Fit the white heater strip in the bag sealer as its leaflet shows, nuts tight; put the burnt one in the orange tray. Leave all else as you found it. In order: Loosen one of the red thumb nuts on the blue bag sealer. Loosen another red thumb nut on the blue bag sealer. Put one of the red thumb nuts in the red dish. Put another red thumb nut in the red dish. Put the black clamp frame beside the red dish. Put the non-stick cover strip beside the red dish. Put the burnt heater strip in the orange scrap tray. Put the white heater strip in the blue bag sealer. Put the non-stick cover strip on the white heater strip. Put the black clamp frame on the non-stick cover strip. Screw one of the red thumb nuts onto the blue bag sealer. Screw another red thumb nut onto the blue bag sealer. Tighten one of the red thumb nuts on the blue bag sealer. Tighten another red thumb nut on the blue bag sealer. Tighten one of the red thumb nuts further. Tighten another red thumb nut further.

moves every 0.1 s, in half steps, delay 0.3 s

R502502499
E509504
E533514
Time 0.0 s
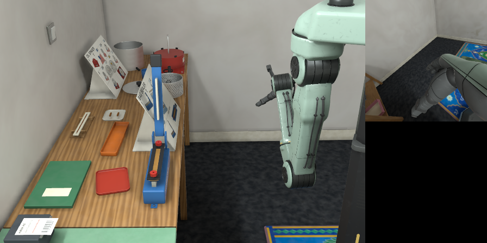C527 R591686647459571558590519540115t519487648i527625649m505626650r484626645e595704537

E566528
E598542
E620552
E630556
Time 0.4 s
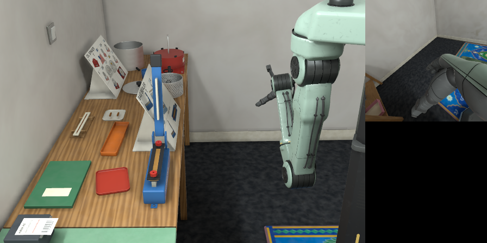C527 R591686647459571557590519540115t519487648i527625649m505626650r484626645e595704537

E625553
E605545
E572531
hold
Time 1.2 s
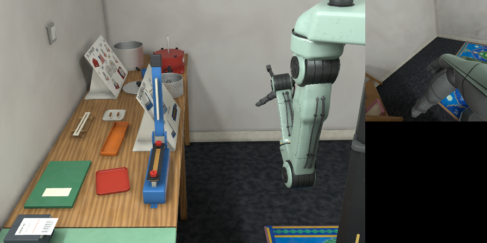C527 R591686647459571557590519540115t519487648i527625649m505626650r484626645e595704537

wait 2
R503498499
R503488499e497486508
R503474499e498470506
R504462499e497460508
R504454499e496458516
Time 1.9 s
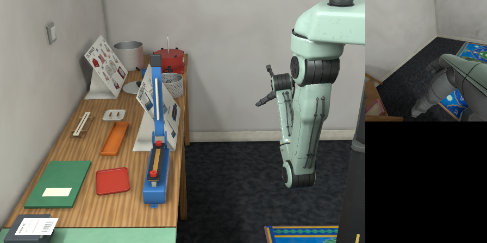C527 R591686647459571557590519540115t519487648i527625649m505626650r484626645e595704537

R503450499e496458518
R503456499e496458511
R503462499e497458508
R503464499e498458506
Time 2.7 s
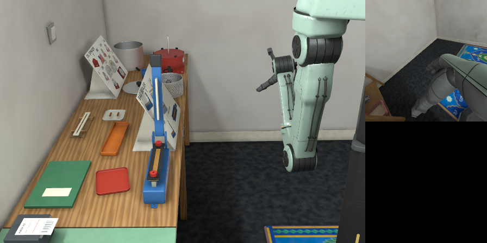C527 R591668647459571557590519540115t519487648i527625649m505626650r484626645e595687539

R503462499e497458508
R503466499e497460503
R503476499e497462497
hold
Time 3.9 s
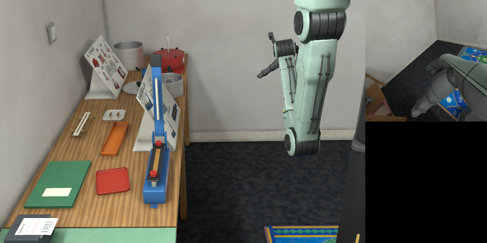C527 R591654647459571557590519540115t519487648i527625649m505626650r484626645e595671537

B500500477
R504500499 B500500471
B500500465
R504502499 B500500459
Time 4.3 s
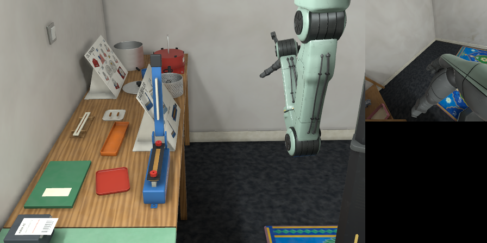C527 R596654648462571559591519536115t519487648i527625649m505626650r484626645e596671538

R504502499 B500500454
B500500449
B500500445
B500500441
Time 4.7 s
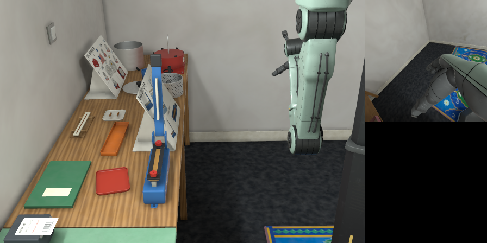C527 R610654649468571563595519526115t519487648i527625649m505626650r484626645e598671539

R504502498 B500500439
R504502498 B499500435
B498500431
B500500432
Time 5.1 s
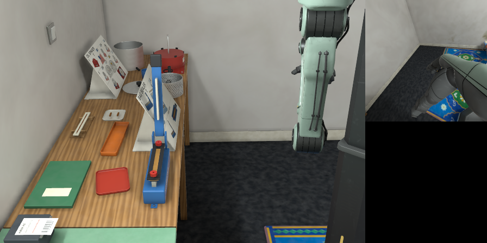C527 R632653648479571567598519510115t519487648i527625649m505626650r484626645e601671542

B501500432
B501500433
B500500434
B500500435
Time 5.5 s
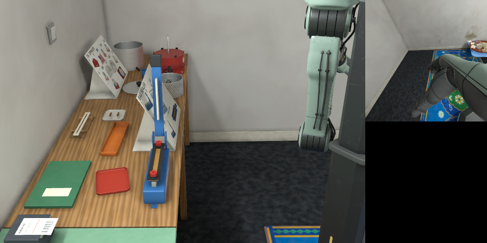C527 R659654641494571570598519489115t519487648i527625649m505626650r484626645e606671545

B500500437
B500500440
B500500444
B500500448
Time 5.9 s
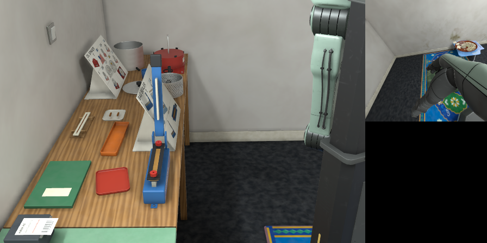C527 R682653629508571570593520470115t519487648i527625649m505626650r484626645e611671546

B500500453
B500500458
R530512509 B500500463
B500500468
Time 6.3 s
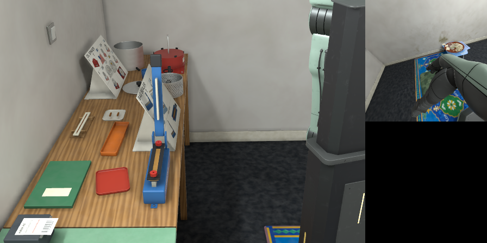C527 R697653615520571568587519455115t519487648i527625649m505626650r484626645e616671546

B500500475
B500500482
R493500501 B500500489
hold
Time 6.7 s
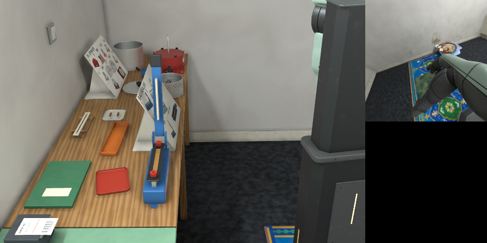C527 R711654606527571565581520445115t519487648i527625649m505626650r484626645e622671547

B504500499
B512500500
B521500500
B530500501
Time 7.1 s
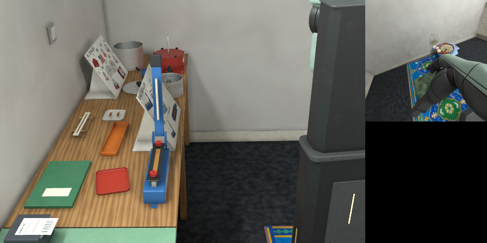C527 R712654604529571564580519443115t519487648i527625649m505626650r484626645e623671546

B537500501
B544500500
B550500500
B555500500
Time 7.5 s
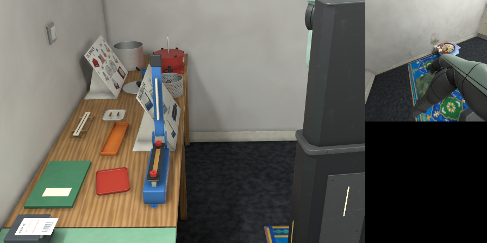C527 R711653614529571565580519443115t519487648i527625649m505626650r484626645e622671555

B558500500
B560500500
B560500500
B560500500
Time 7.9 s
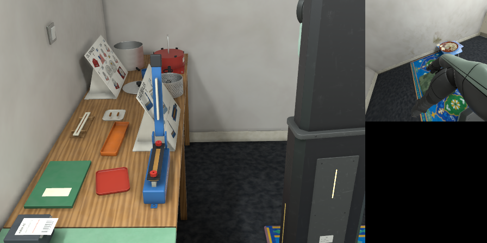C527 R709653640529571565580519443115t519487648i527625649m505626650r484626645e620671583

B557500500
B554500500
B549500500
B543500499
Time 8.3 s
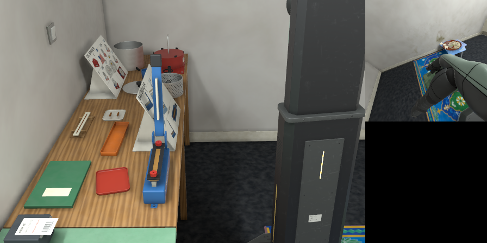C527 R708654667529571564580519443115t519487648i527625649m505626650r484626645e619671609

B535500500
B527500500
B519500500
B510500500
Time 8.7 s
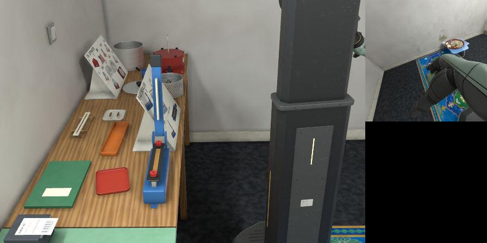C527 R707654684529571564580519443115t519487648i527625649m505626650r484626645e618671625

B503500502
B500500507
R503502497 B500500515
B500500523
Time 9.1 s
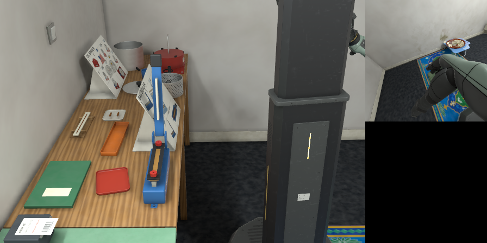C527 R706654691529571564580519443115t519487648i527625649m505626650r484626645e617671634

R501504504 B500500530
B499500537
B499500543
B500500548
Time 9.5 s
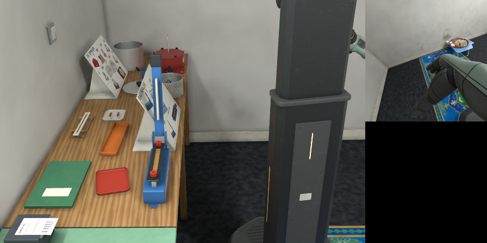C527 R702653696525571566583519447115t519487648i527625649m505626650r484626645e616671634

B500500553
B500500558
R502504504 B500500562
B500500564
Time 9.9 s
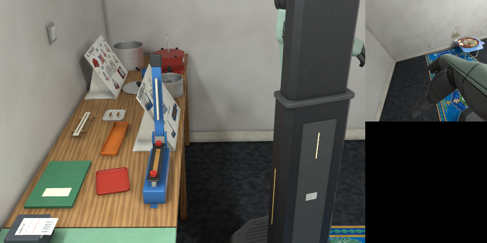C527 R686653709515571569590519461115t519487648i527625649m505626650r484626645e611671635

B500500565
B500500569
B500500568
B500500565
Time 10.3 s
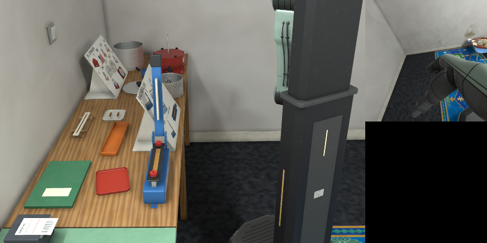C527 R668653722503571570595519476115t519487648i527625649m505626650r484626645e607671635

B499500563
B500500560
B501500556
B501500552
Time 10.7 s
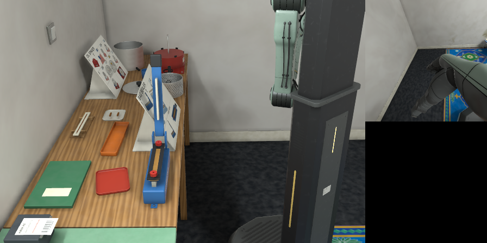C527 R643654731488571570598519497115t519487648i527625649m505626650r484626645e600671632

B500500547
B499500542
B500500535
B500500528
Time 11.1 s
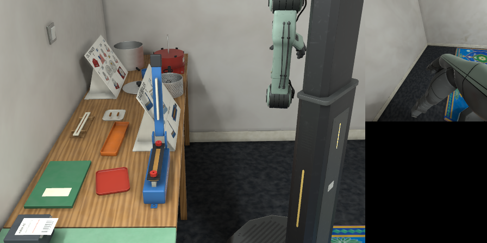C527 R618653735476571566597519515115t519487648i527625649m505626650r484626645e595671629

R504502501 B500500521
B500500513
B500500505
R506502499
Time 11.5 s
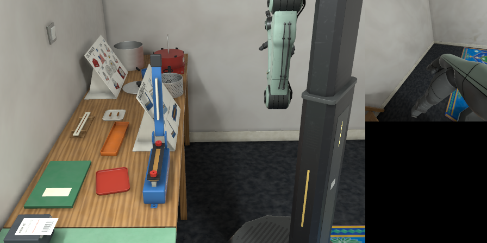C527 R607654737470571564595519524115t519487648i527625649m505626650r484626645e593671627

hold
hold
hold
R486490499502500498500
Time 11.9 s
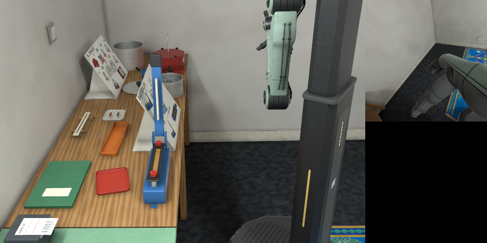C527 R606654736469571563595519525115t519487648i527625649m505626650r484626645e593671627

R468482508505498495500
R444482516506496491500
R423484518508496487500
R412484516511494486500
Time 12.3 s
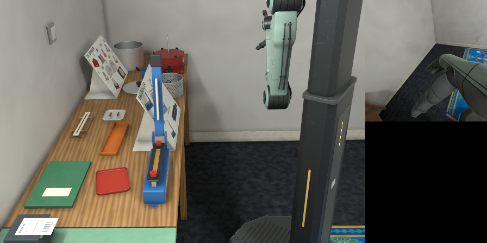C527 R604652737470570564595518525115t519487648i527625649m505626650r484626645e593671628

R406486511511492484500
R405488507513492484500
R402490500513490484500
R397490495514488482500
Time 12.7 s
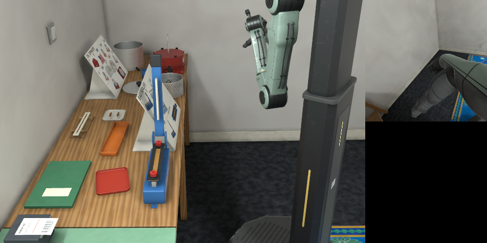C527 R584648741476569568596504529115t519487648i527625649m505626650r484626645e589671630

R393490484514486480500
R391490474514484480500
R396490458514482480500
R400488445514480480500
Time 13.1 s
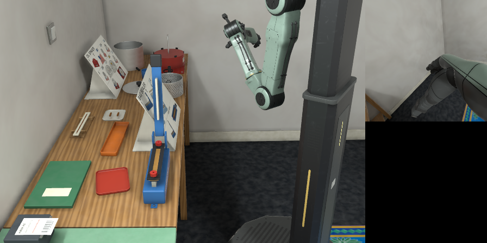C527 R561644740481565574592486536115t519487648i527625649m505626650r484626645e585671629

R409488432514478482500
R421488420513476484500
R433490410511476484500
R441490403509476485500
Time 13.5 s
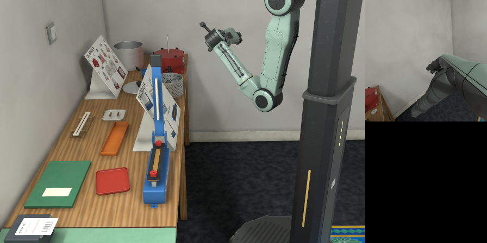C527 R541641731481560578585469544115t519487648i527625649m505626650r484626645e584671626

R450490399508476487500
R456492396507476487500
R463494395506476489500
R467494394506476491500
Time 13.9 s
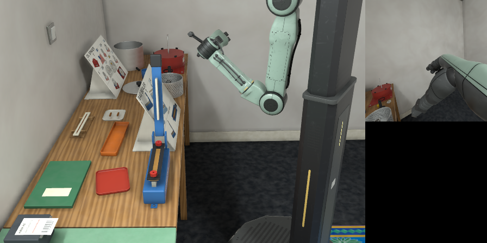C527 R526638710475556579572455554115t519487648i527625649m505626650r484626645e588671620

R472496397504476489500
R476496398504476489500
R476498398504476491500
R476500398502476490500
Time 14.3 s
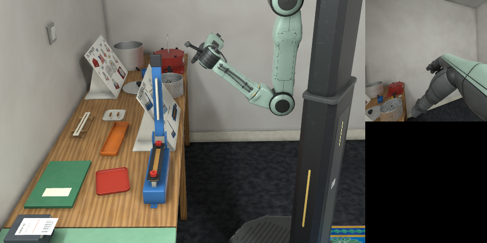C527 R517636687467553578557446562115t519487648i527625649m505626650r484626645e595672618

R478500398502476490500
R479502394504474491500
R479504392504474489500
R480504390502472488500
